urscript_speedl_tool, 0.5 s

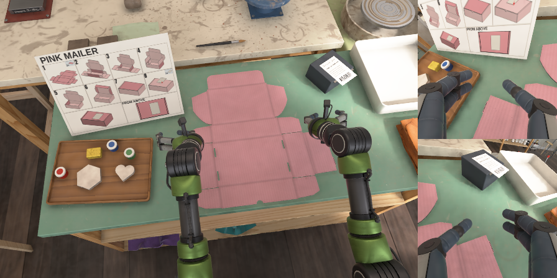R 365 863 499, 38 61 69, 92 -33 -22, 50, tips 0 -34 145, 12 33 147, -12 33 147. L -147 863 434, -55 61 57, 83 33 45, 49, tips 0 34 146, 12 -33 147, -12 -33 147. Base. Camera 1828, -3 90 44, 100 3 0

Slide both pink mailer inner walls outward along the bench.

speedl(in_tool([-0.012, -0.005, 0.009, 0.00, 0.00, 0.00]), a=5) # right
rq_move(154) # right
set_thumb([0.000, 0.000, 0.000]) # right
set_index([0.000, 0.000, 0.000]) # right
set_middle([0.000, 0.000, 0.000]) # right
speedl(in_tool([-0.012, 0.005, 0.009, 0.00, 0.00, 0.00]), a=5) # left
rq_move(154) # left
set_thumb([0.000, 0.000, 0.000]) # left
set_index([0.000, 0.000, 0.000]) # left
set_middle([0.000, 0.000, 0.000]) # left
set_base([0.000, 0.000, 0.000])
